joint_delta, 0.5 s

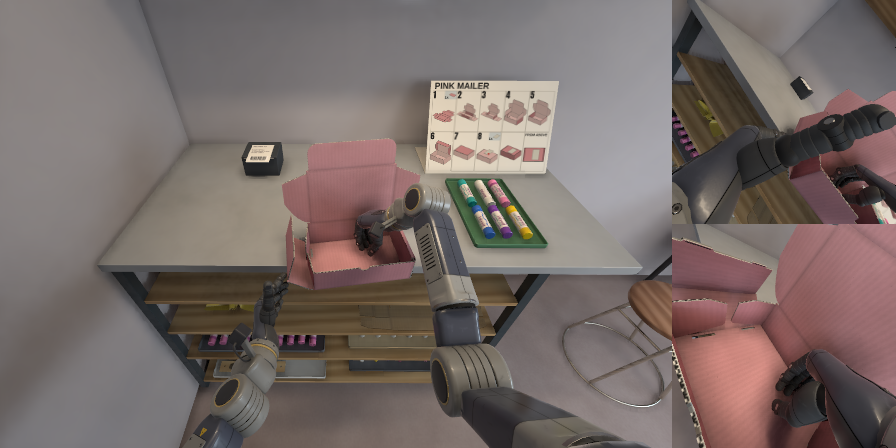R joints -4 48 0 59 23 -78 -33, 640 -78 868, -3 5 -100, 77 63 1, 11, tips 15 34 125, 21 59 125, 4 60 126, -13 60 122, -27 62 110. L joints -45 -17 20 105 -51 -21 154, 494 82 879, 70 -71 -11, -68 -70 20, 89, tips 122 -2 32, 33 -105 124, 4 -107 125, -12 -107 122, -29 -103 103. Torso joints 559. Base. Head 0 42. Camera 113 1 1427, 74 0 -67, 0 -100 0

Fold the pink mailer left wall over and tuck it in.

R500497501485501507495512t498495500i500500500m499515506r500500500l500500500 L444535557498610514378499t500501500i502502501m500500500l501499499 B500500500 E500501
